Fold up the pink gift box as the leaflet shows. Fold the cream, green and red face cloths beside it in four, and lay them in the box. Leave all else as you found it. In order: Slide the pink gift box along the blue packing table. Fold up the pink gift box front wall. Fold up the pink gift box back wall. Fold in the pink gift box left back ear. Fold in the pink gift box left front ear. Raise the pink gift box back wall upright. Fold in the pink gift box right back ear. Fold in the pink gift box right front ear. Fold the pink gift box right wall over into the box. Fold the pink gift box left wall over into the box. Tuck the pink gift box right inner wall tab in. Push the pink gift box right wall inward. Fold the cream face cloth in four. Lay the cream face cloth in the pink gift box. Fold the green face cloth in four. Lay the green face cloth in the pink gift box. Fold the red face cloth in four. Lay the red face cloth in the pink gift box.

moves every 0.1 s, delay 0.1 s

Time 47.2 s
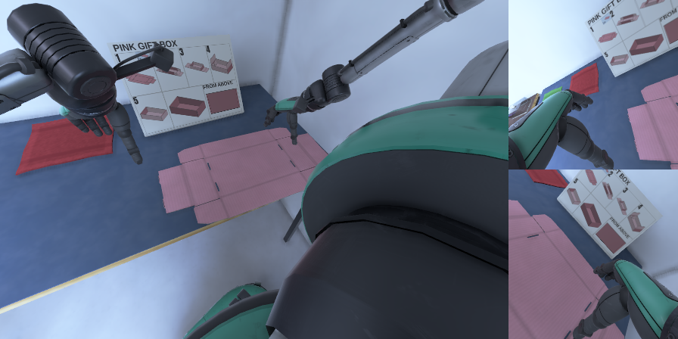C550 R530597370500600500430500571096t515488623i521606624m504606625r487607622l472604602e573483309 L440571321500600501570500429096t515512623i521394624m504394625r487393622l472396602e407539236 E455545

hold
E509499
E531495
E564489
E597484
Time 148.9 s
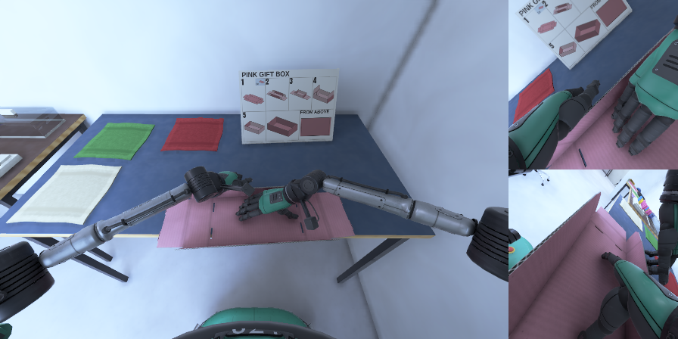C548 R512646324501600506400501499096t516463605i524640600m505651605r483641602l469625584e597571274 L483632339508600498481500402000t564404579i523423604m505416611r487422605l468431591e404582265 E500544

R501504500494501500500i501499502 L499503514i500499500
R501504499494501499500 L499504514i500498500
R501504499494500499500i501500499 L499505514i500498501
R501504499494500499500i501502498 L499504514
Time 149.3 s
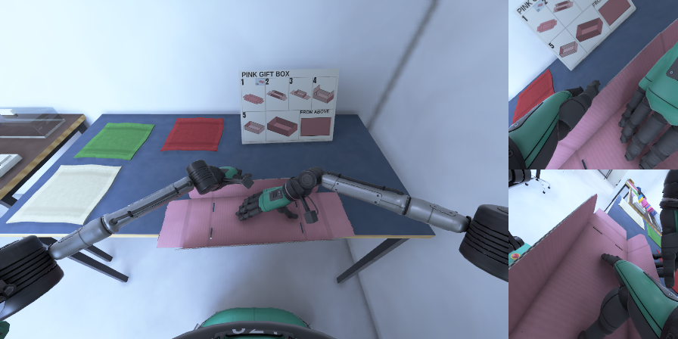C548 R512645324500600498400500500096t516463605i525639602m505651605r483641602l469625584e596572276 L482634344508600498481500402000t564404579i523421604m505416611r487422605l468431591e407583267 E500544

R501504499496500499500i501500499 L498495514503504500500i500499500
Rt501501501 L496485514505508501500i500499500
Ri500499501 L495481514506509501500
L495481513507509500500e490488504
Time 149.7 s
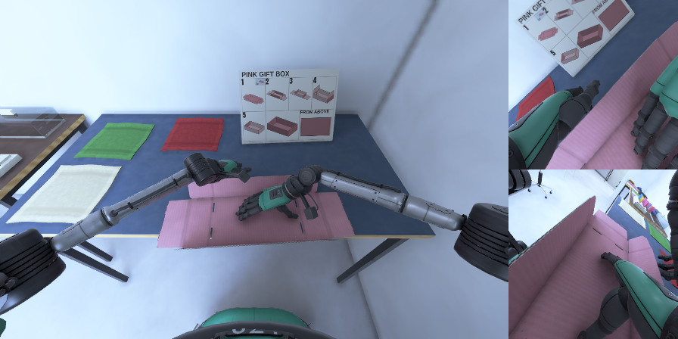C548 R512645324500600495400500499096t516463605i526639601m505651605r483641602l469625584e595572276 L481629351507600503472505404000t564404579i523420605m505416611r487422605l468431591e406580269 E500544

L493484506507510498500
L490487500507512497500
L489489498507512496500
L488490498507512496500
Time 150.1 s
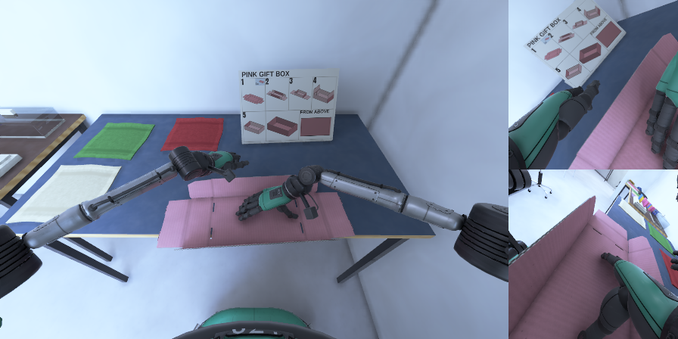C548 R512645324500600495400500499096t516463605i526640601m505651605r483641602l469625584e595572276 L478623352512598513457517411000t564404579i523420605m505416611r487422605l468431591e398575267 E500544

L489490497507513496500
L489491497506513496500
L489490497506512496500
L489490498507512496500
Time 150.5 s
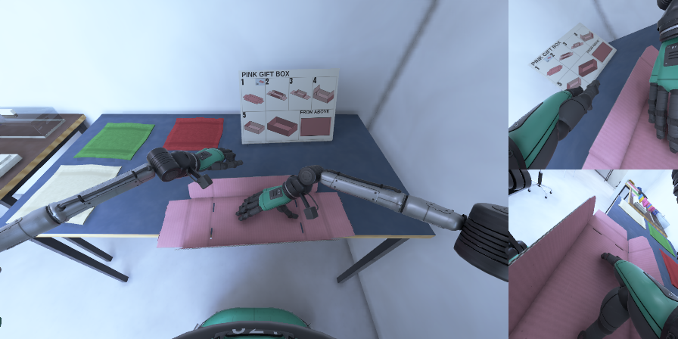C548 R512645324500600495400500499096t516463605i526640602m505651605r483641602l469625584e595572276 L473618351520596520443528423000t564404579i523420605m505416611r487422605l468431591e391569263 E500544

L489490498507513496500
L488490498507513496500
L488490498506512496500
L489491498506511496500
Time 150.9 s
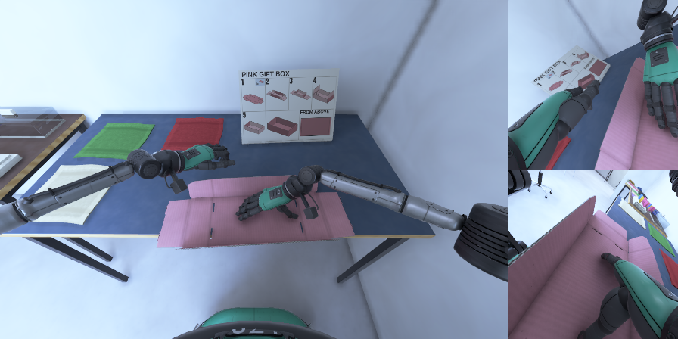C548 R512645324500600495400500499096t516463605i526640602m505651605r483641602l469625584e595572276 L469614350528593525432538437000t564404579i523420605m505416611r487422605l468431591e386563261 E500544

L493494499504507498500
hold
hold
hold
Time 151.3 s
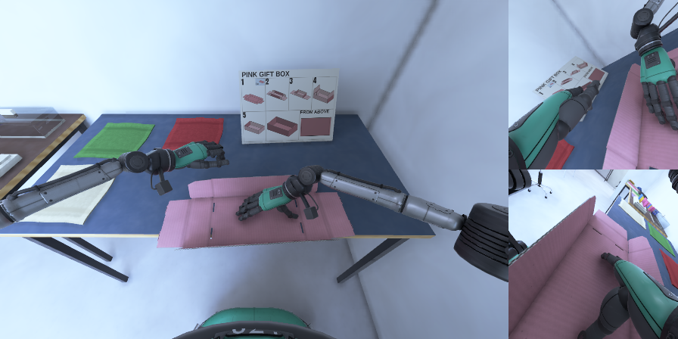C548 R512645324500600495400500499096t516463605i526640602m505651605r483641602l469625584e595572276 L467612350533591526429542444000t564404579i523420605m505416611r487422605l468431591e384561259 E500544

hold
Lt501500500
Lt508509506i500497506m500499501r500500501
Lt512537524i499489516m500497504r500498504l501499503
Lt494568540i499476517m499486511r501487512l502490511
Lt456587537i498480510m499484511r501478514l503474512
Lt443571520i499492503m499485508r501480510l503470506
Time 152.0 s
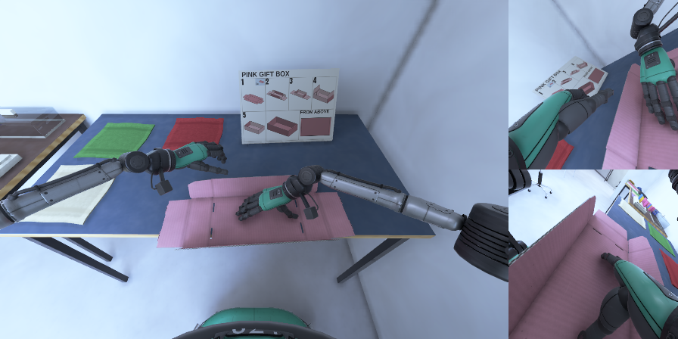C548 R512645324500600495400500499096t516463605i526640602m505651605r483641602l469625584e595572276 L467612350533591526429542444016t575439604i522405621m505410617r487417612l469428596e384561259 E500544

Lt460542503r500486504l502477499
Lt484519497i500500501m500496502r500493501l501491498
Lt492507498i500498500
Ll501500500
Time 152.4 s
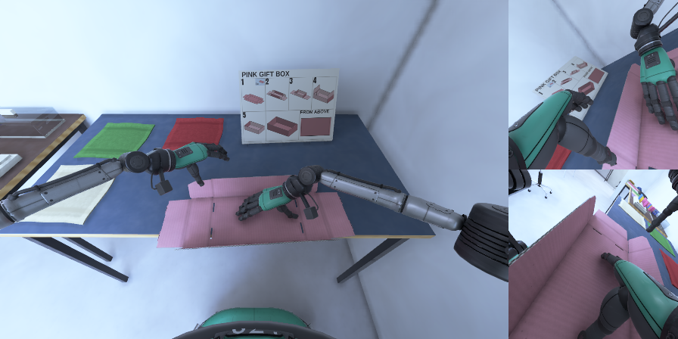C548 R512645324500600495400500499096t516463605i526640602m505651605r483641602l469625584e595572276 L467612350533591526429542444096t520511624i521395624m504394625r487393622l471396602e384561259 E500544

L499500501500501499500l501500500
L496500503501505497500
L493499506502509496500e505510500
R501504499 L492499507503512495500e508513501
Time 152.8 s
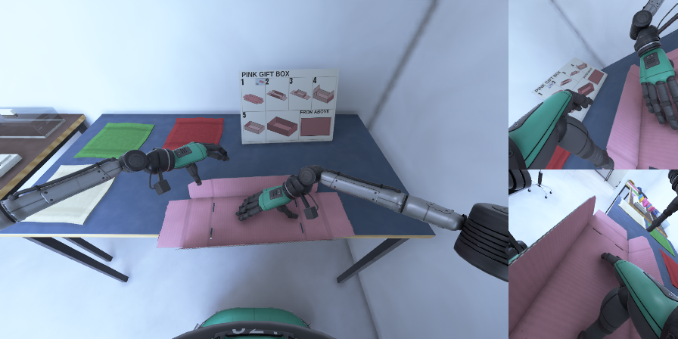C548 R512645324500600495400500499096t516463605i526640602m505651605r483641602l469625584e595572276 L466612351536590525427544448096t516512623i521395625m504394626r487393622l472396602e385564259 E500544

L491498507503512494500
L491498507503512494500
L491499508503512494500
L491499508502512494500
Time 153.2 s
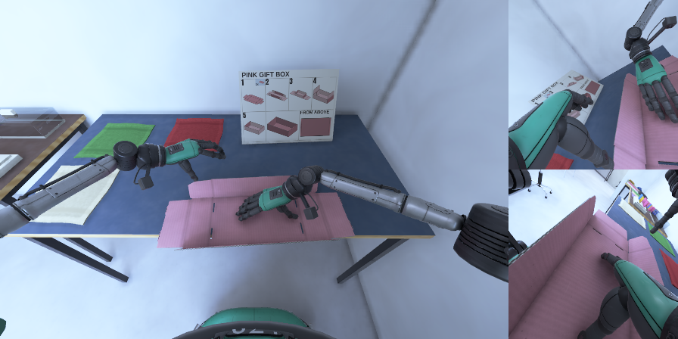C548 R512646324500600495400500499096t516463605i526640602m505651605r483641602l469625584e595572276 L463612353548585522423552463096t516512623i521395625m504394626r487393622l472396602e390570261 E500544

L491499508502511494500
L491498508503511495500
L492501507503511495500
L494509503501512495500
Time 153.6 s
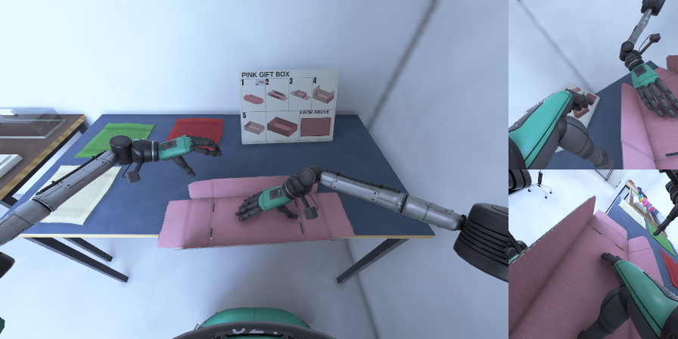C548 R512646324500600495400500499096t516463605i526640602m505651605r483641602l469625584e595572276 L459611356558580516423560479096t516512623i521395625m504394626r487393622l472396602e397573268 E500544

L497518499500512496500
L499522497501512496500
L499523496501511496500
L499518494500507497500
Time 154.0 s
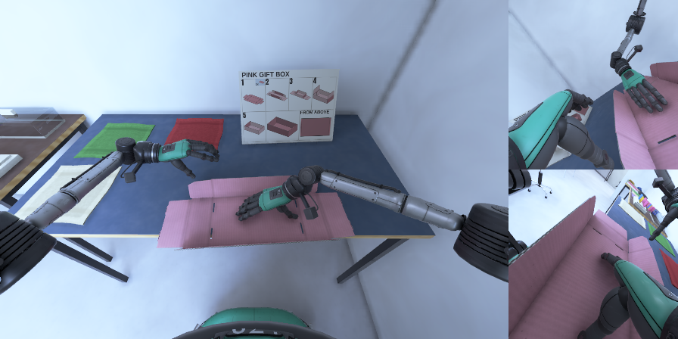C548 R512646324500600495400500499096t516463605i526640602m505651605r483641602l469625584e595572276 L458618356566575507425566494096t516512623i521395625m504394626r487393622l472396602e409575277 E500544

L500513492
L500512491
L500511490
L500507487
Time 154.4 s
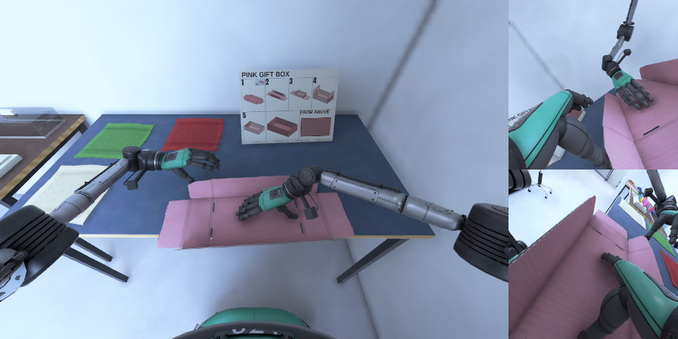C548 R512646324500600495400500499096t516463605i526640602m505651605r483641602l469625584e595572276 L458624352567574504426567497096t515512623i521395625m504394626r487393622l472396602e410577276 E500544

L501503484e482504482
L501501484e482502483
L501501486
L500500488
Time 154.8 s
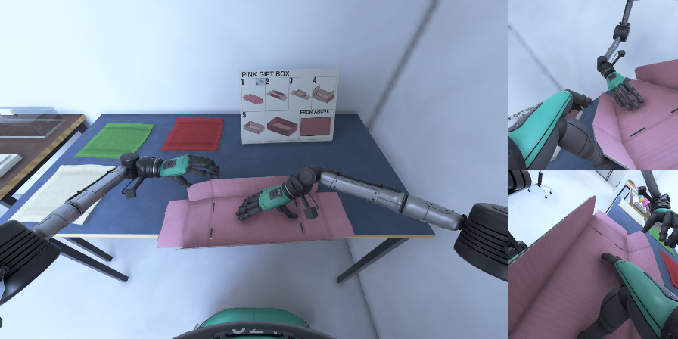C548 R512645324500600495400500499096t516463605i526640602m505651605r483641602l469625584e595572276 L459625346567574504426567497096t515512623i521395625m504394626r487393622l472396602e403578269 E500544

L501500488
L504500485
L506500482
L509500482
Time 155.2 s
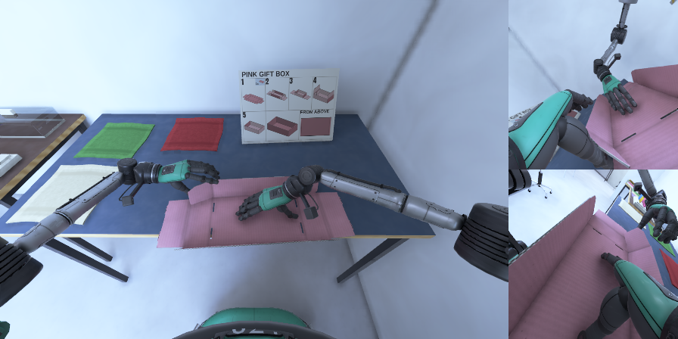C548 R512645324500600495400500499096t516463605i526640602m505651605r483641602l469625584e595572276 L460625340567574504426567497096t515512623i521395625m504394626r487393622l472396602e398579263 E500544

L512500484
L516500487
L518500490t501500500
L519500493
